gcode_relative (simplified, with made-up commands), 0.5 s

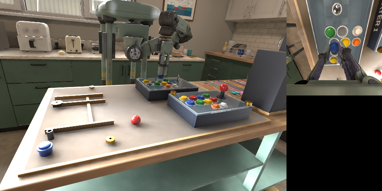R 534 51 127, 0 -1 -100, 100 -7 0, 23. Base. Camera 1235 -357 305, -85 38 -38, 38 92 8

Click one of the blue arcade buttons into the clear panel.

G91 G1 X-0.2 Y0.6 Z-33.0 A0.2 B-0.2 C0.0 S13.2
